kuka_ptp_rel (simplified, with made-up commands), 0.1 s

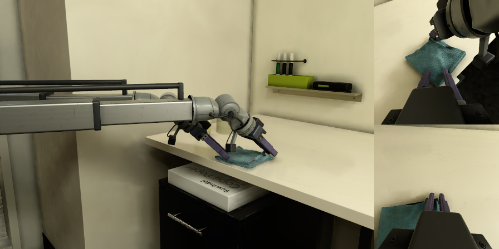R joints 26 217 217 18 -44 -25, 975 -574 764, 74 -13 -66, -17 -99 0, 13. L joints -39 233 233 -1 -43 2, 861 -482 757, 58 -45 -68, -61 -79 0, 32. Torso joints 432. Camera 149 -1140 1068, 63 74 -22, 76 -65 0

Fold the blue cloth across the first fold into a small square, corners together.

R: PTP_REL {A1 0.24, A2 -1.9, A3 -1.9, A4 1.44, A5 1.35, A6 -1.16}
